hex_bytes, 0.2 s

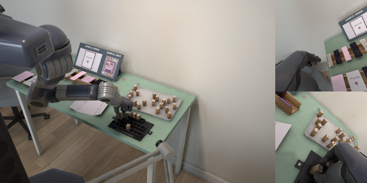R -77 762 895, 0 100 0, 54 0 84, 4, tips 15 33 124, 16 59 126, 7 45 63, -10 43 56, -22 42 50. L -680 480 1219, 0 100 0, -30 0 -95, 96, tips 15 12 123, 21 -106 124, 4 -106 125, -13 -107 122, -28 -104 102. Base. Camera 801, 0 57 82, 100 0 0

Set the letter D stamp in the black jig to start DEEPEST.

8037FC84D800800800FFF800800800800800800800800800800800800800800800800800800800800800000800800800800800800800800800800800800800800800800800800
